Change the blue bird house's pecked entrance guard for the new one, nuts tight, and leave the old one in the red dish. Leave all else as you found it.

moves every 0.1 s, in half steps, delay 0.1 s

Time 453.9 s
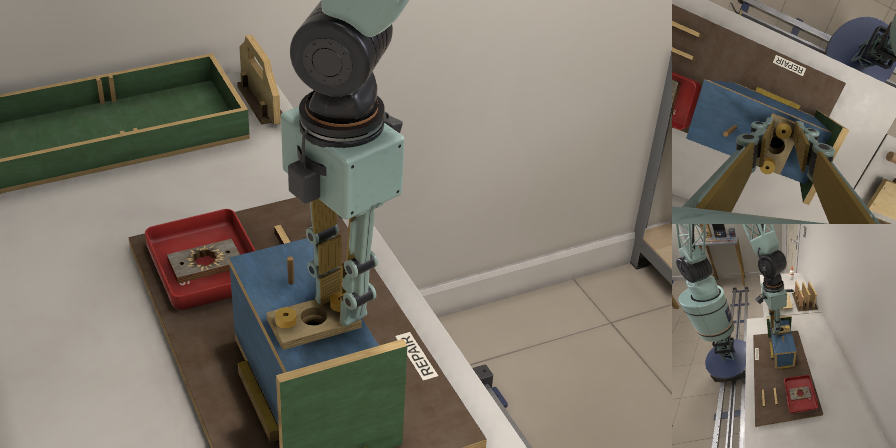C538 R501723499500600500572500431035e558537479

R500500500500418500500
R500500500500418500500
R500500500500418500500
R500500500500418500500
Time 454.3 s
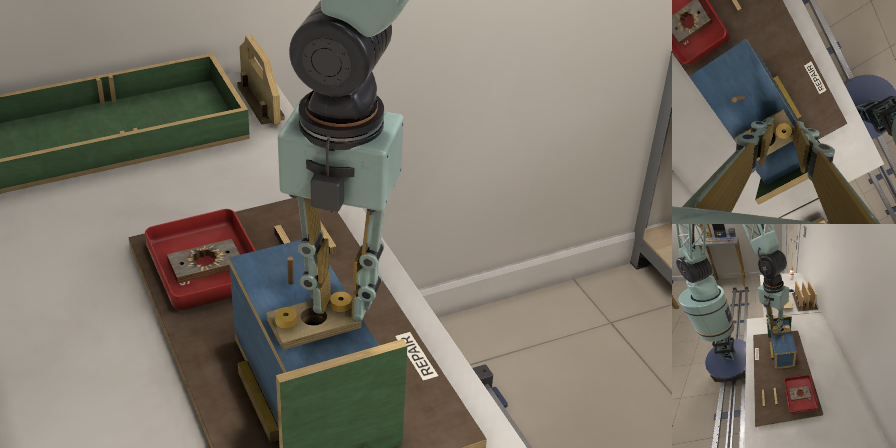C538 R501723499500600500598500478035e558537479

R500500500500418500500
R500500500500420500500
R500500500500434500500
R500500500500466500500
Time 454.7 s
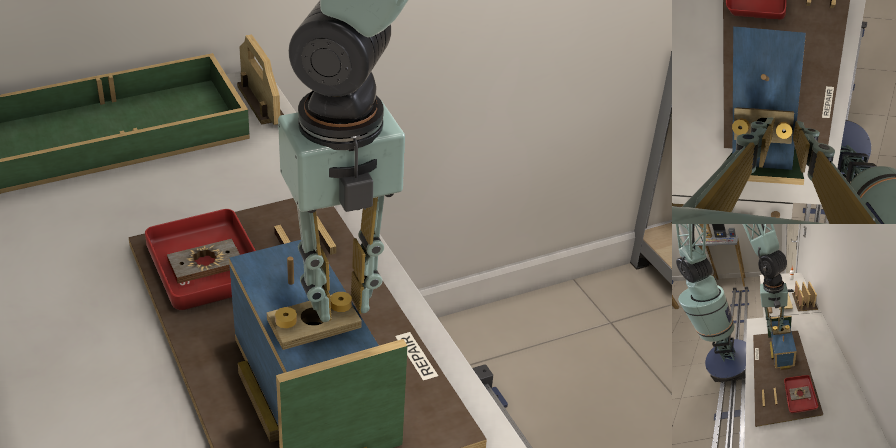C538 R501723499500600500591500542035e558537479

hold
hold
R500500500500500500475
R500500500500506500500
R500500500500534500500
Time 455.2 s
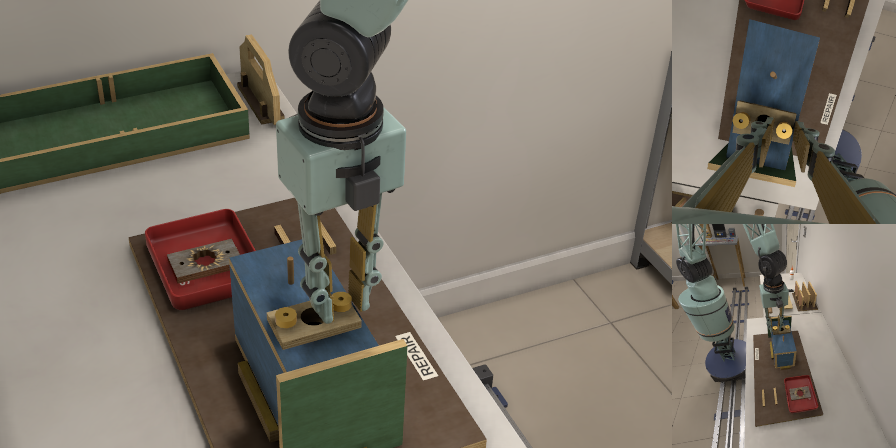C538 R501723499500600500589500545031e558537479

R500500500500566500500
R500500500500582500500
R500500500500582500500
R500500500500582500500
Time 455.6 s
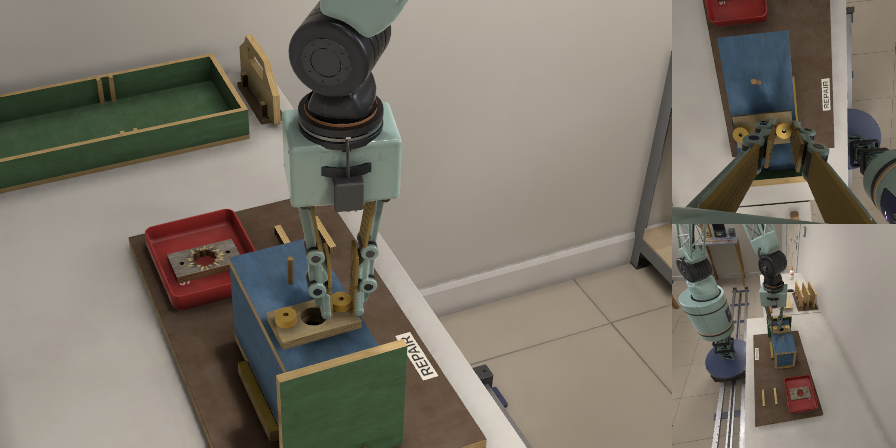C538 R501723498500600500600500506024e558537479

R500500500500582500500
R501500502500582500500
R503500501500582500500
R502500499500582500500
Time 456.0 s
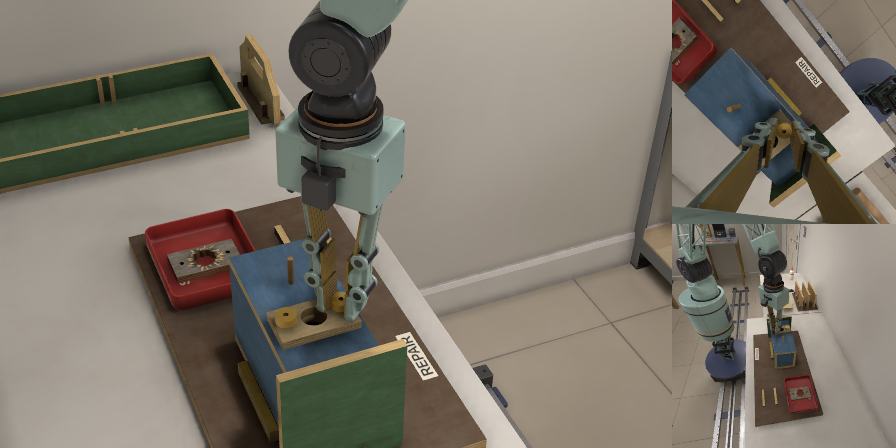C538 R501723499500600500580500440024e558537479

R502500499500582500500
R502500499500580500500
R503500501500580500500
R502500499500582500500
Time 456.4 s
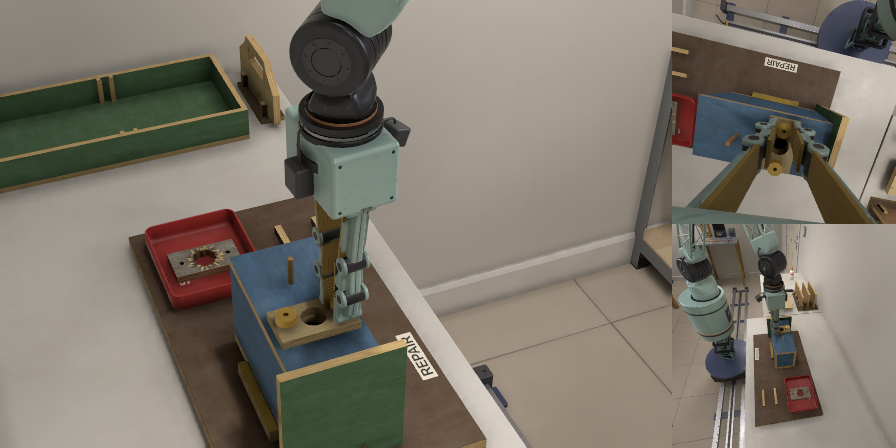C538 R501723499500600500531500405024e558537479

R502500499500582500500
R502500499500582500500
R502500499500582500500
R502500499500582500500
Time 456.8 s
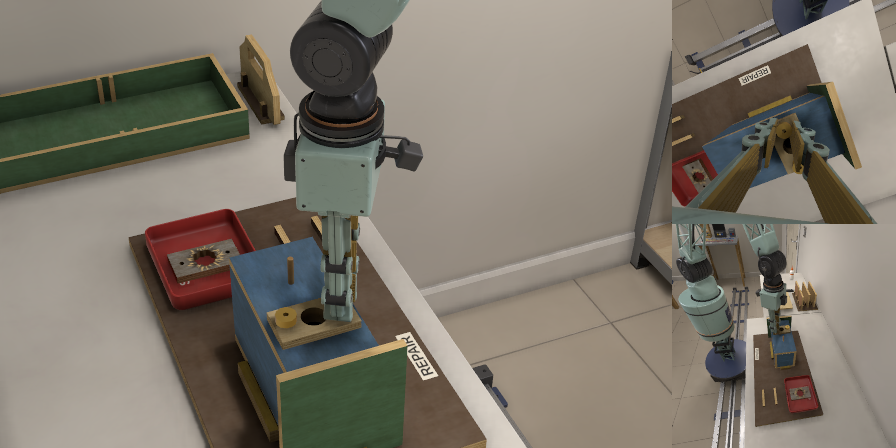C538 R501723499499600500469500405024e558537479

R502500499499582498500
R502500499499582498500
R502500499500582500500
R502500499500582500500
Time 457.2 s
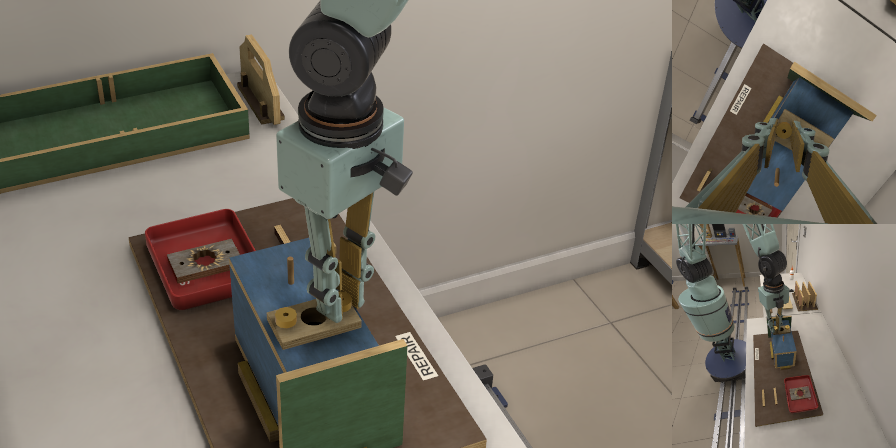C538 R501723499500600500424500435024e558537479

R501500497500582500500
R501500497500582500500
R501500497500582500500
R501500497498582501500
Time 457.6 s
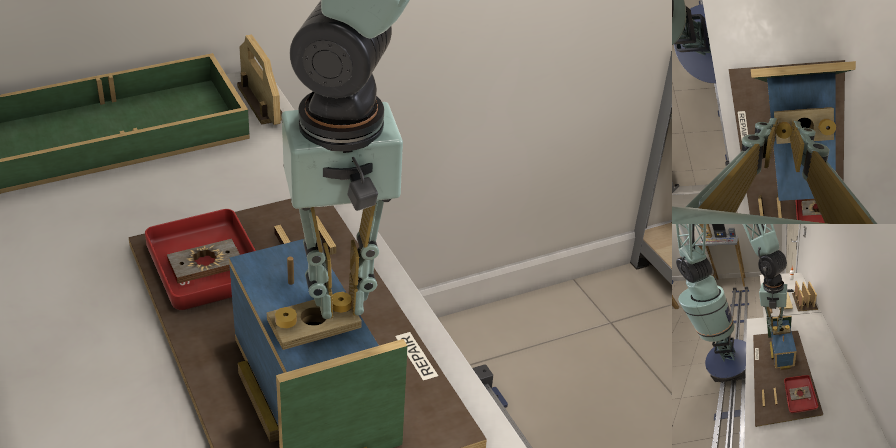C538 R501723499500600501400500499024e558537479

R501498497498582501500
R501500497498580501500
R501500497500580500500
R499500498500582500500
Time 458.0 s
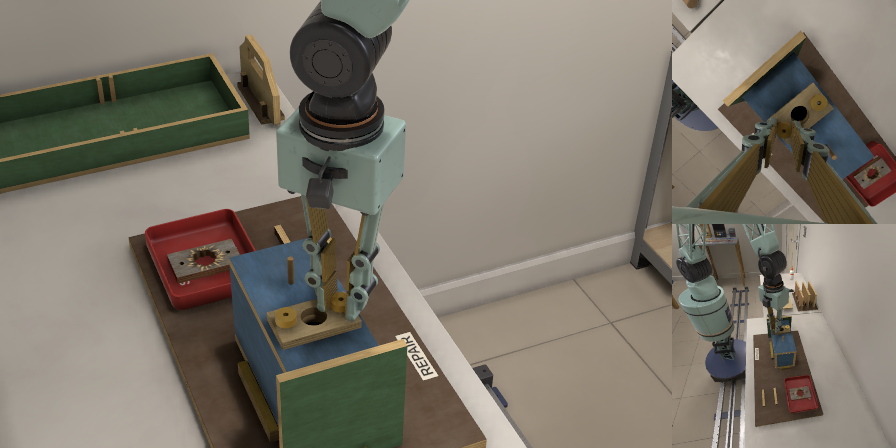C538 R501723499500600500414500550024e558537479

R499500498500582500500
R499500498498582501500
R499500498500582500500
R499500498500582500500
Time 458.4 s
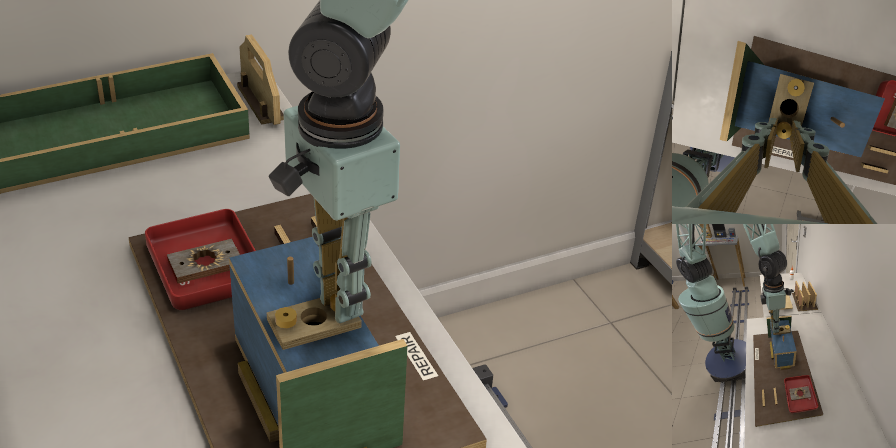C538 R501723499500600500459500591024e558537479

R499500498500572500511
R499500498501540502500
R500500500500512500500
R500500500
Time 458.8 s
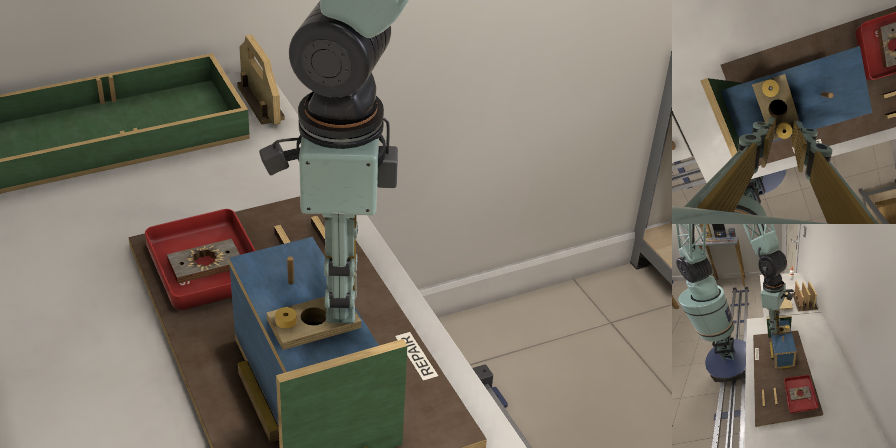C538 R501723498500600500507500600035e558537479

R500500500500490500500
R500500500500458500500
R500500500500430500500
R500500500500420500500
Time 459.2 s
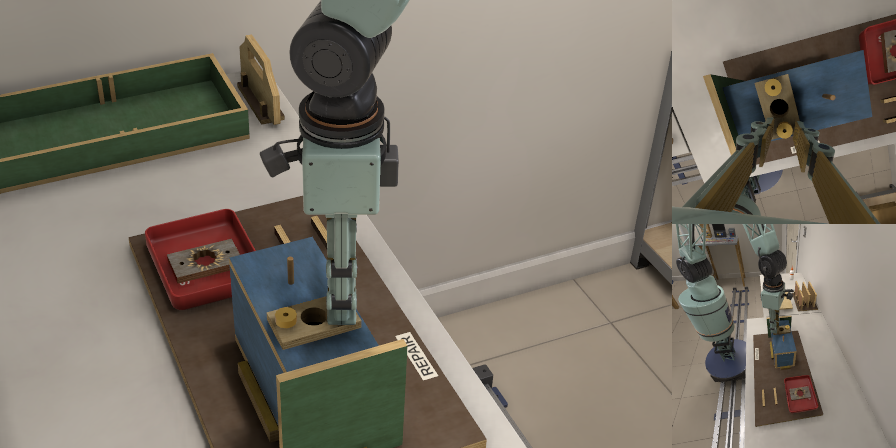C538 R501723499500600500487500599035e558537479

R500500500500418500500
R500500500500418500500
R500500500500418500500
R500500500500418500500
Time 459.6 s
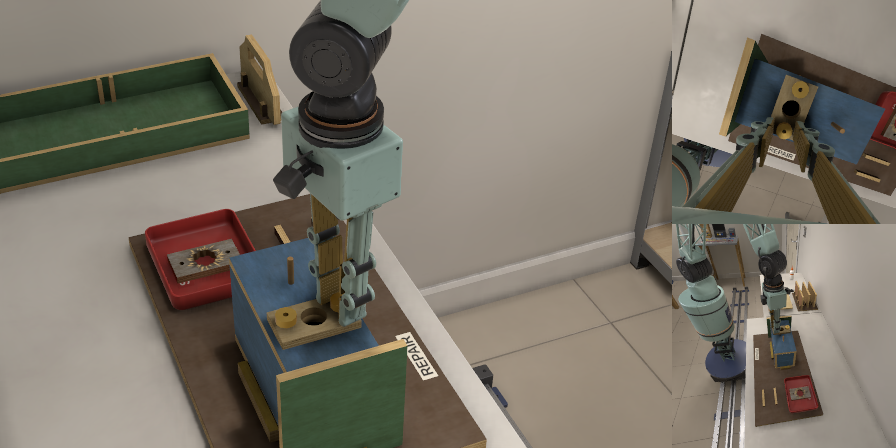C538 R501723498500600500432500573035e558537479

R500502500500418500500
R500500500500418500500
R501500502500418500500
R501500502500418500500
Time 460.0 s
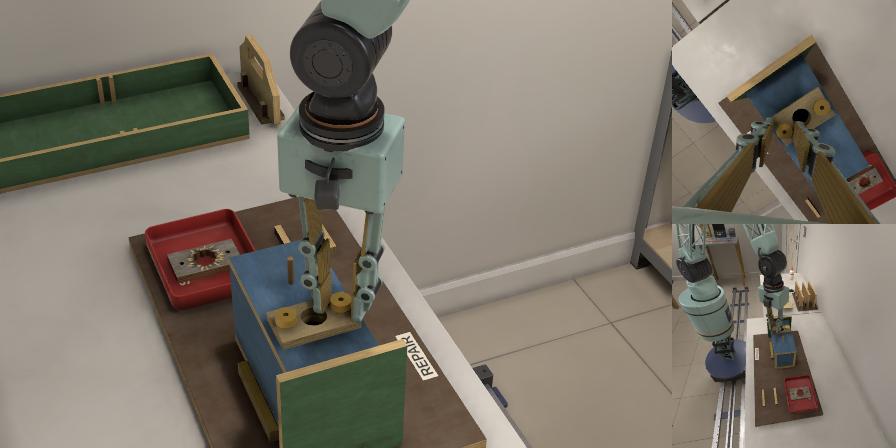C538 R501723498500600500402500519035e558537479

R500500500500418500500
R500500500500418500500
R500500500500418500500
R500500500500418500500
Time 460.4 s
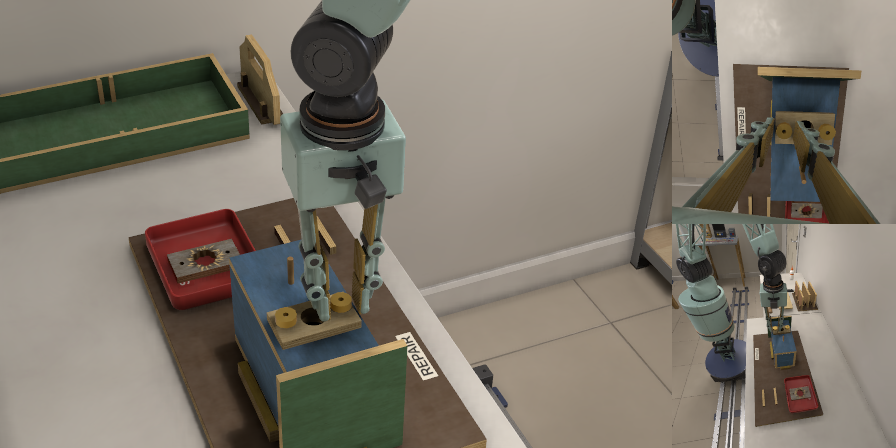C538 R501723499500600500406500465035e558537479

R500500500500420500500
R500500500500420500500
R500500500500418500500
R500500500500418500500
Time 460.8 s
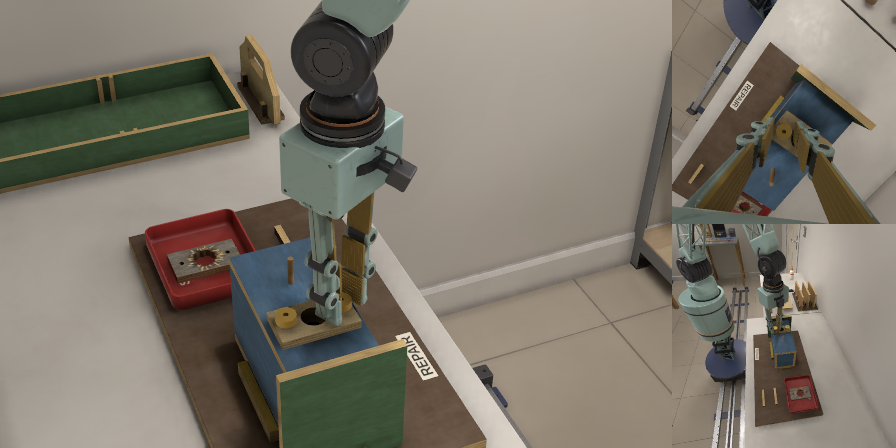C538 R501723499500600500450500413035e558537479

R500500500502418499500
R500500500502418499500
R499500498500418500500
R500500500500418500500
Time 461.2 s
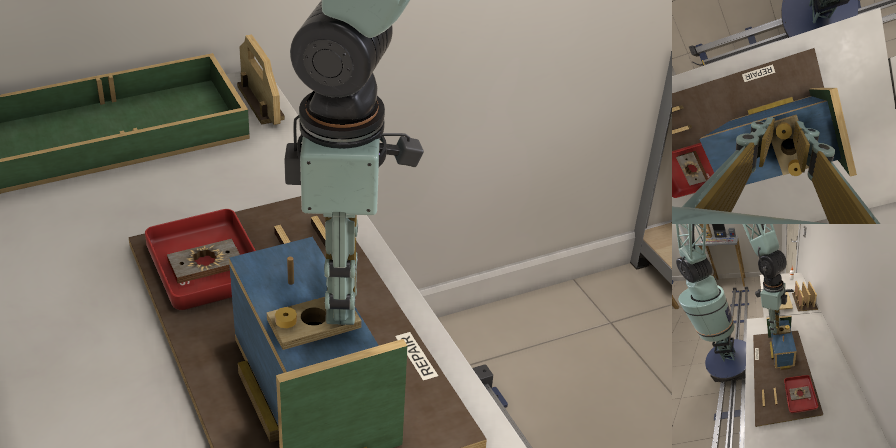C538 R501723499500600500502500400035e558537479

R500500500500418500500
R500500500500418500500
R501500502500418500500
R500500500500420500500
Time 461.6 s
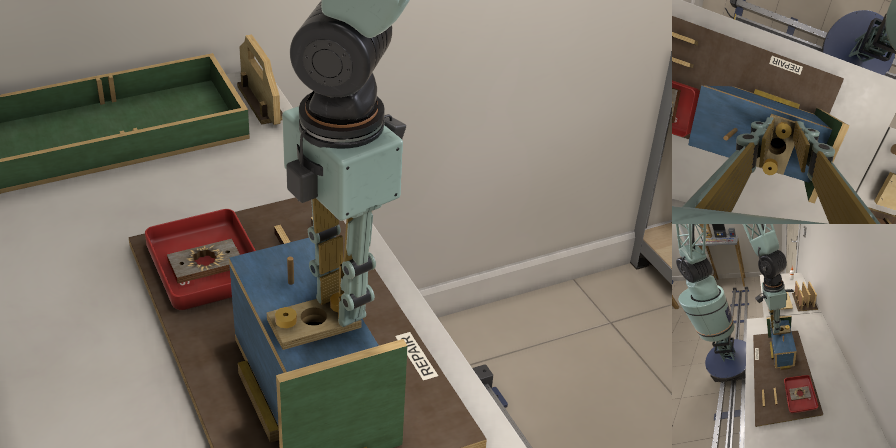C538 R501723499500600500567500425035e558537479

R500500500500420500500
R500500500500418500500
R500500500500418500500
R500500500500418500500
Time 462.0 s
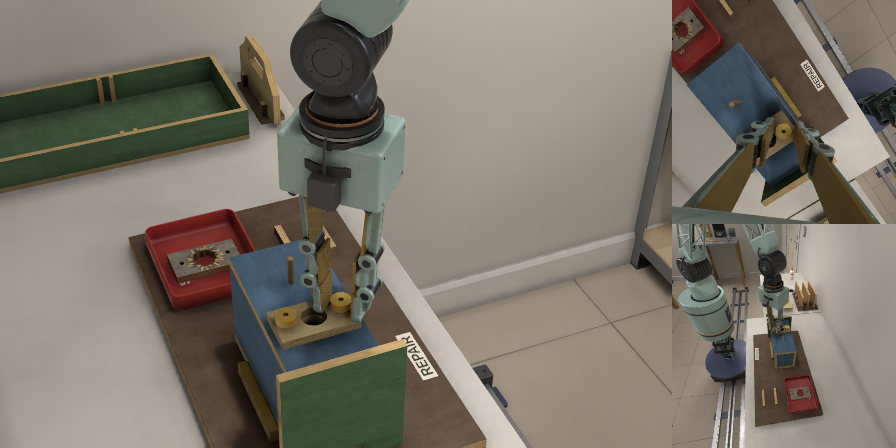C538 R501723499500600500598500478035e558537479

R500500500500418500500
R500500500500418500500
R500500500500434500500
R500500500500466500500
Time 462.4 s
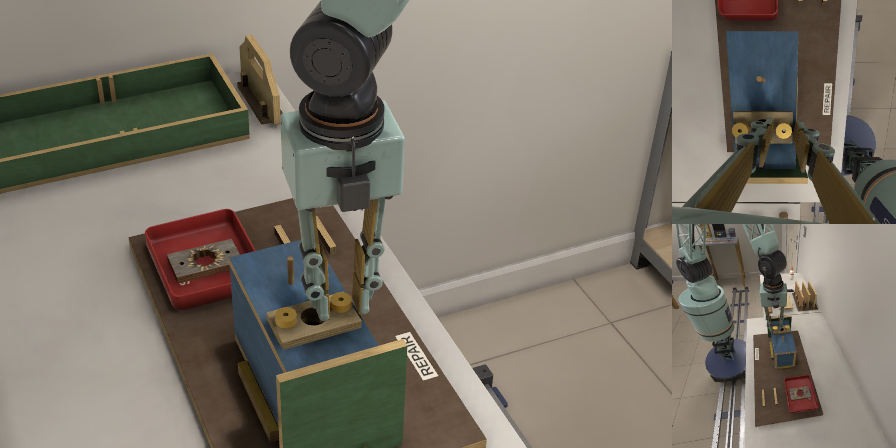C538 R501723499500600500593500538035e558537479

hold
hold
R500500500500502500475
R500500500500506500500
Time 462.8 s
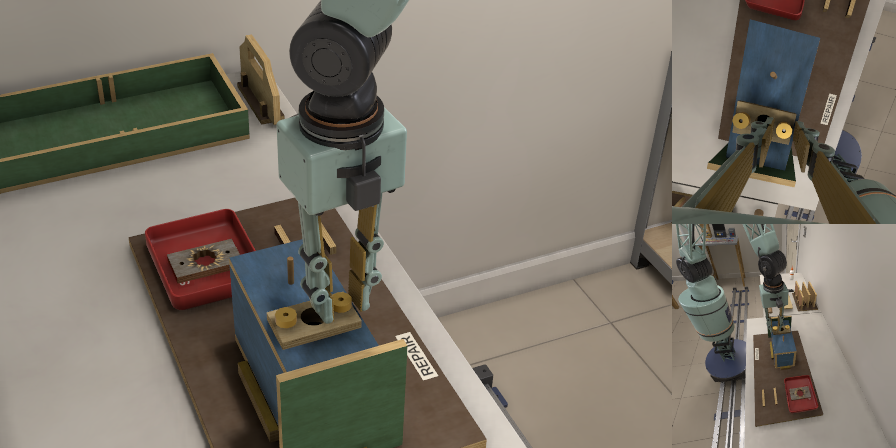C538 R501723499500600500589500546035e558537479

R500500500500534500500
R500500500500564500500
R500500500500578500500
R500500500500580500500
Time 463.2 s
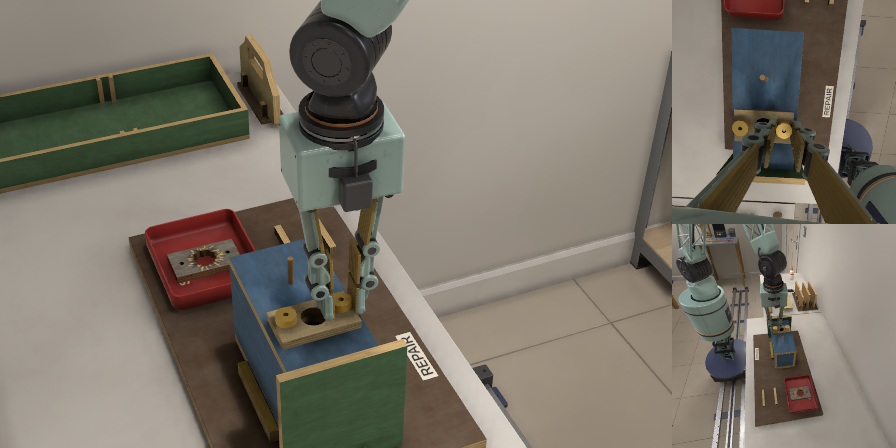C538 R501723499500600500599500515024e558537479

R500500500500580500500
R500500500500580500500
R502500499500580500500
R502500499500580500500
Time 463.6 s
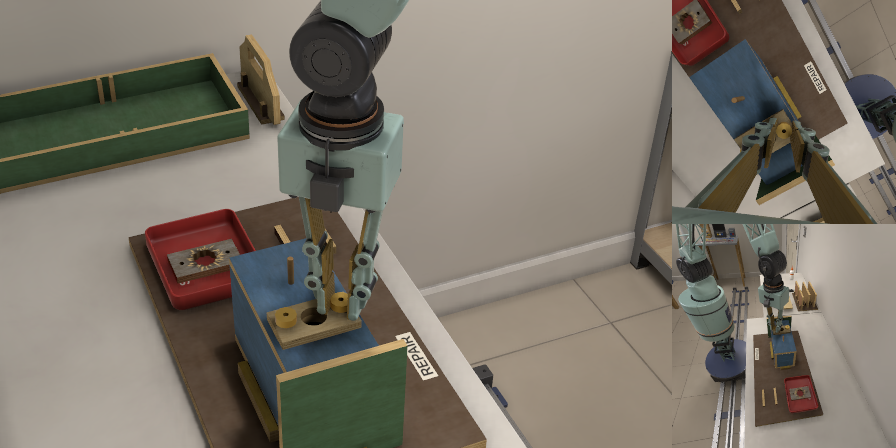C538 R501723499500600500590500456024e558537479

R502500499500580500500
R502500499500580500500
R502500499500580500500
R502500499500580500500
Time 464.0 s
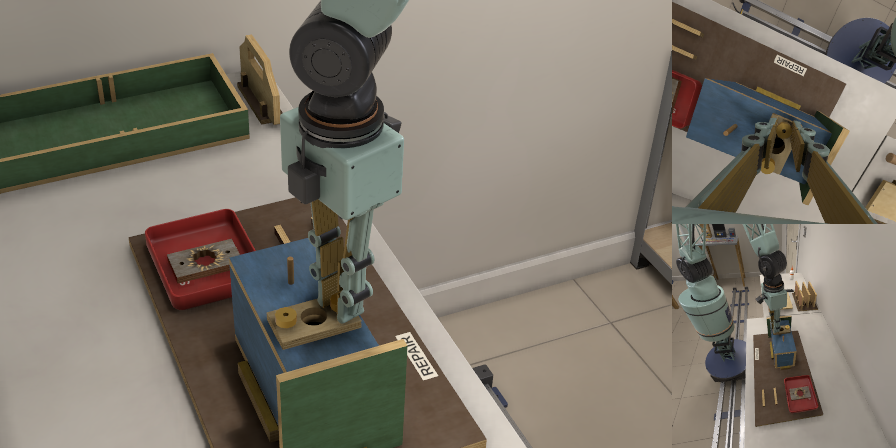C538 R501723499500600500548500413024e558537479

R502500499500580500500
R502500499500580500500
R502500499500580500500
R502500499500580500500
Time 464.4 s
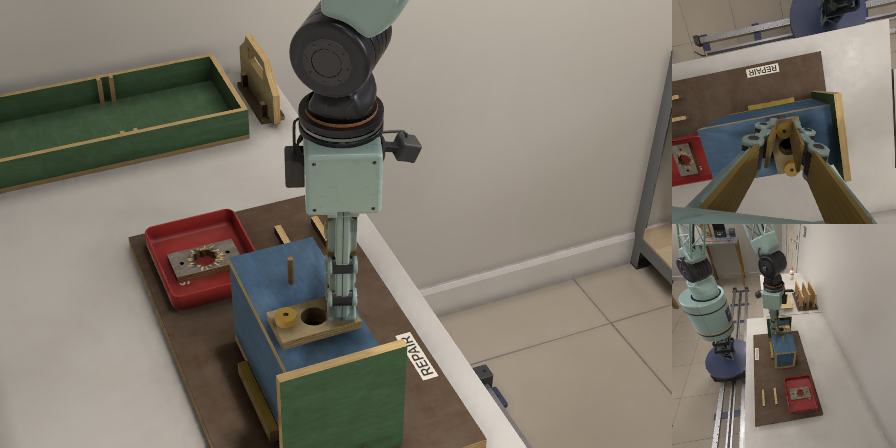C538 R501723499500600500490500401024e558537479

R502500499500580500500
R502500499500580500500
R502500499500580500500
R502500499500580500500
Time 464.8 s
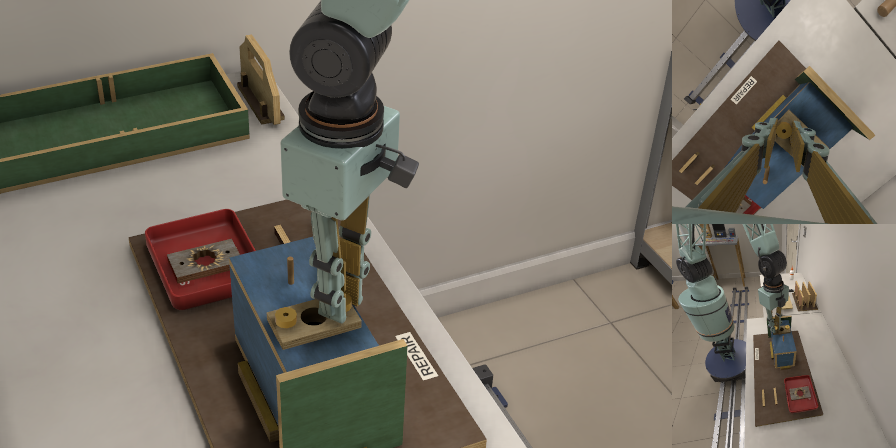C538 R501723499500600500441500420024e558537479

R502500499500580500500
R501500497500578500500
R501500497500578500500
R501500497500580500500
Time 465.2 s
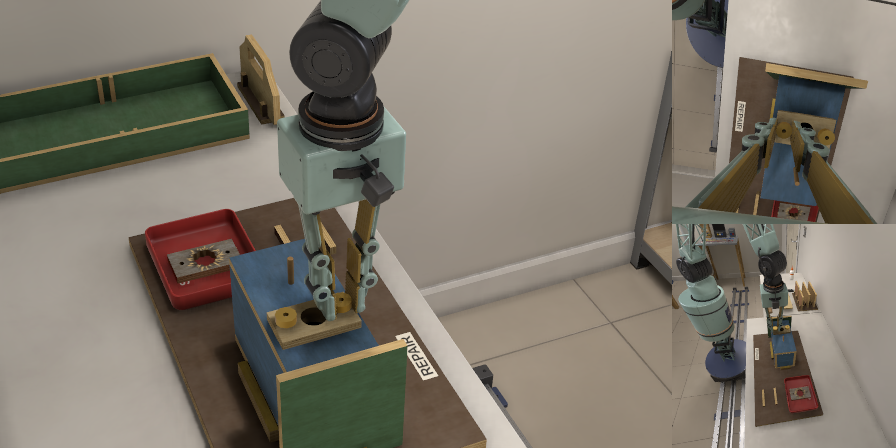C538 R501723499500600501403500474024e558537479

R502500499498580501500
R501500497498580501500
R501500497500580500500
R501500497500580500500
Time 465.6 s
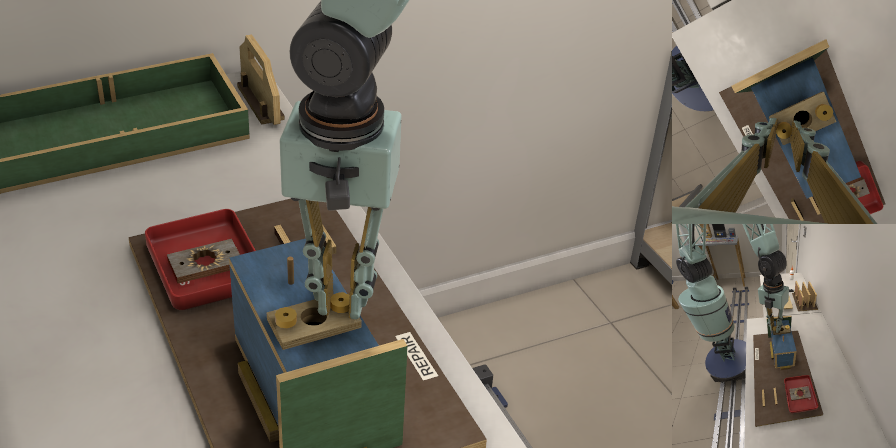C538 R501723499500600500406500534024e558537479

R501500497500582500500
R502500499500570500500
R502500499500538500500
hold
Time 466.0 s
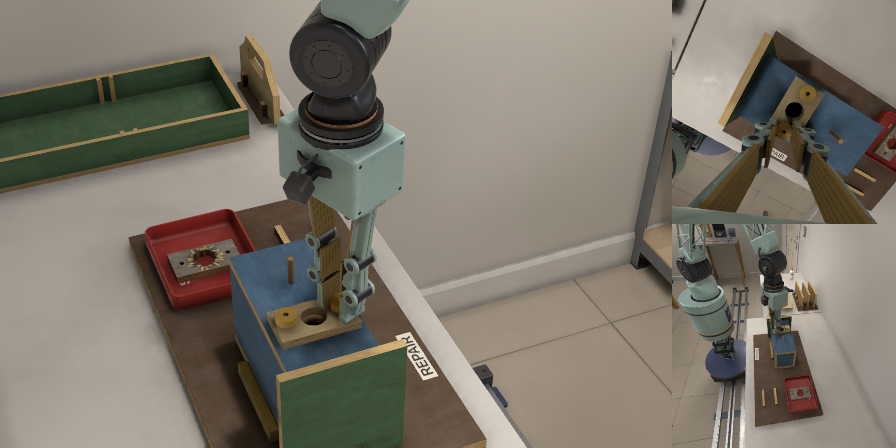C538 R501723499500600500435500576024e558537479

hold
R502500499500536500500
R502500499500564500500
R502500499499550498500
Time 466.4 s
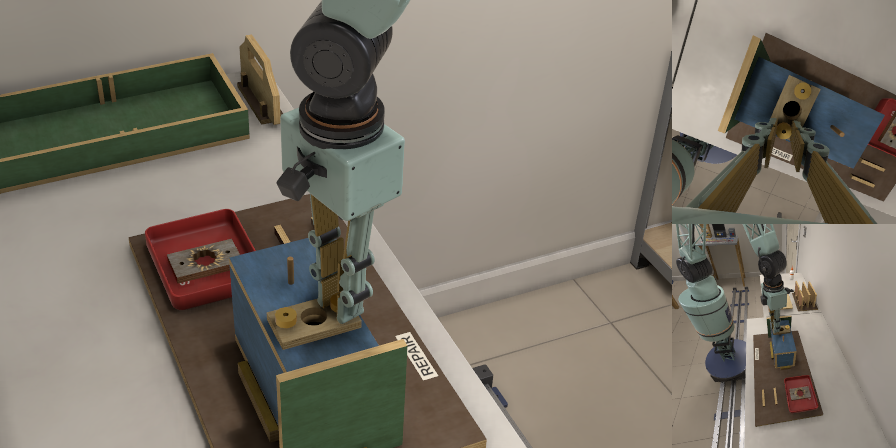C538 R501723499499600500450499587024e558537479

R502500499500522500500
hold
hold
R500500500
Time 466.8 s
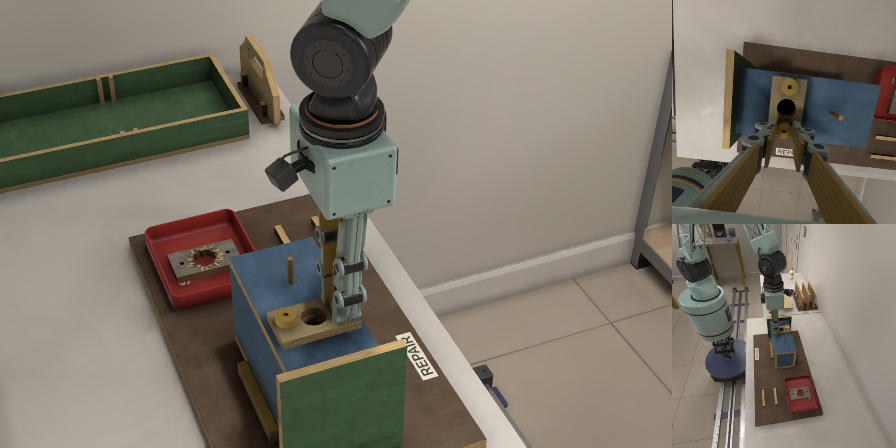C538 R501723499500600500464500593024e558537479

hold
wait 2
R500500500500500500520
hold
hold
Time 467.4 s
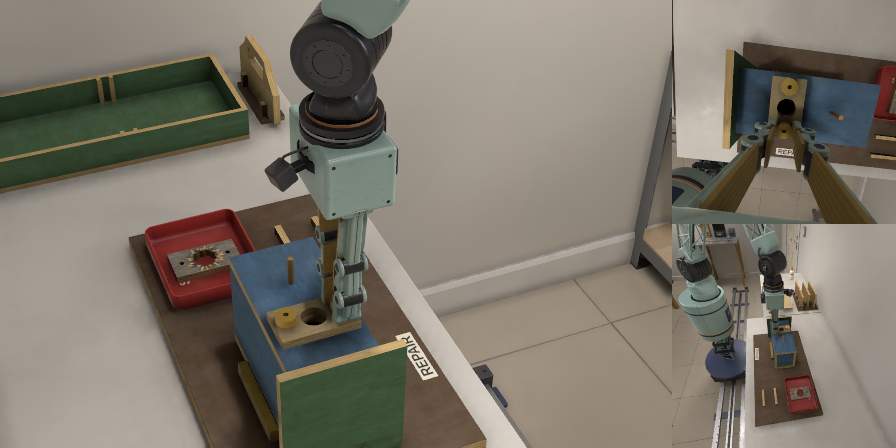C538 R501723499500600500465500594037e558537479

hold
hold
hold
R500486500
R502468499498500501506
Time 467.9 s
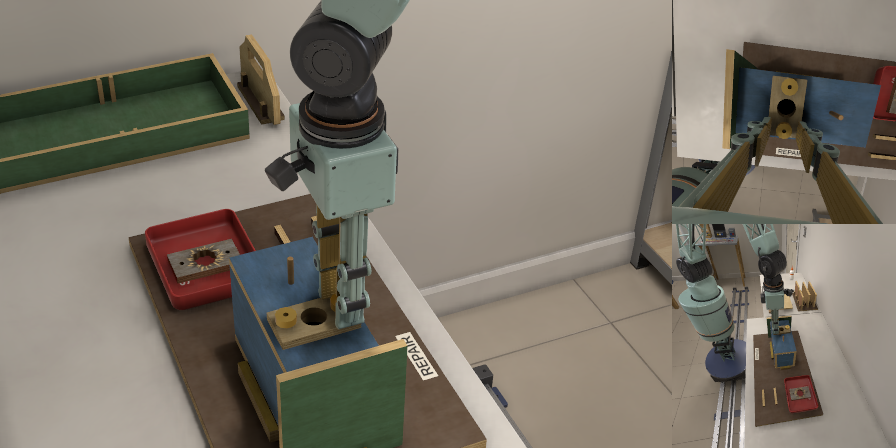C538 R501722499500600500465500594044e559536479

R504442500496500506500
R508428503495500513535
R512432503492500520500
R515446504490500525500
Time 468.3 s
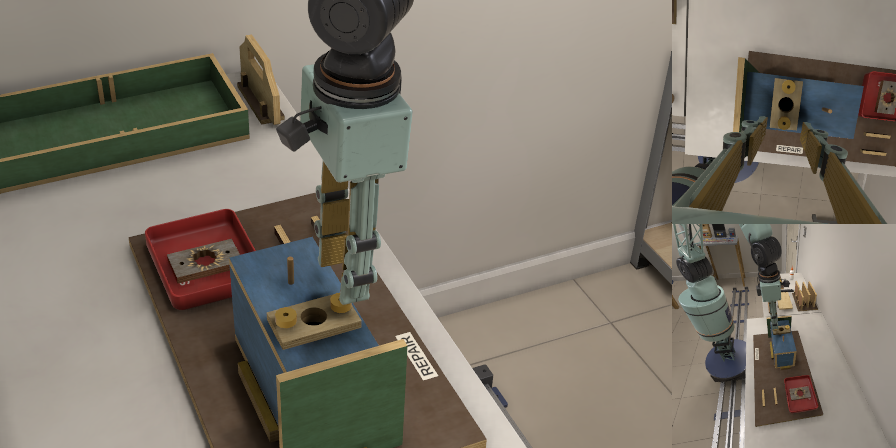C538 R503708499491600497465500593074e574528476

R512454507488500526500
R514454506488500526516
R514456506490500525500
R514460506490500525512
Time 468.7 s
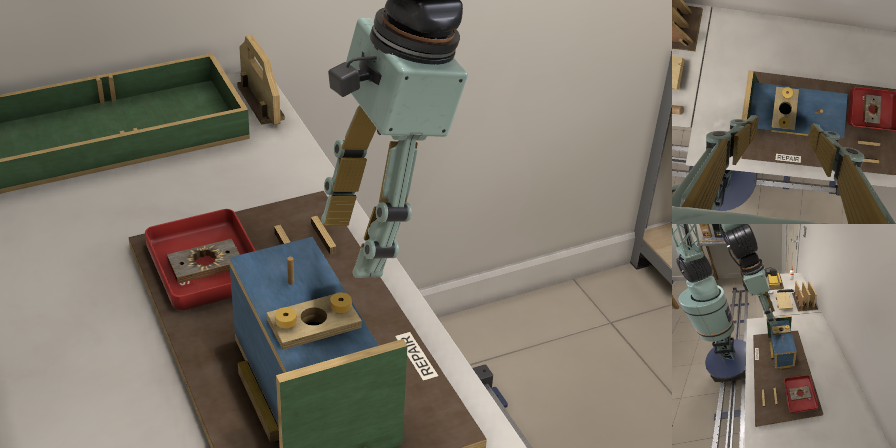C538 R506699500472595489465500594095e591522476

R512468506490500520500
R506478504494500514500
R500488500497498508500
hold
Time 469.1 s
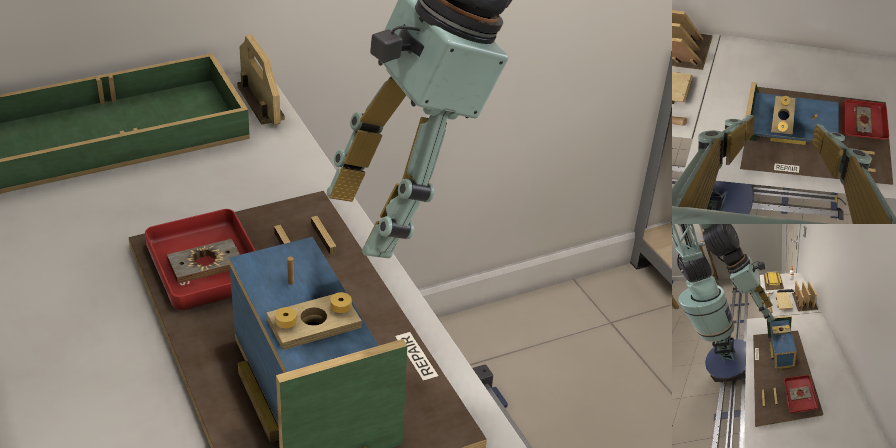C538 R508693501460591485464500593100e598520476

R500500500
hold
hold
hold
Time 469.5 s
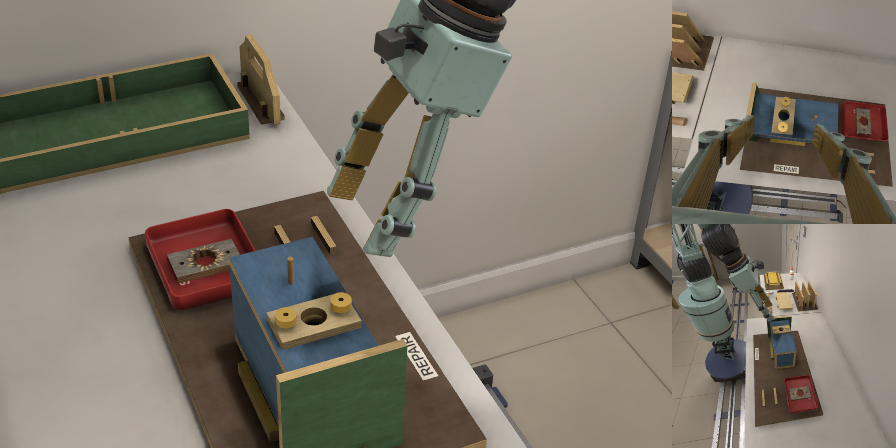C538 R508693501460591485464500593100e598520477

hold
hold
hold
hold
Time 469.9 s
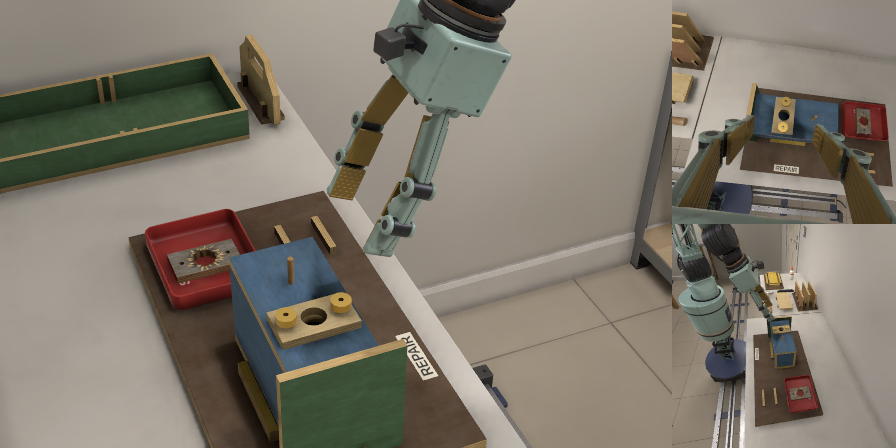C538 R508693501460591485464500593100e598520477

hold
hold
hold
hold
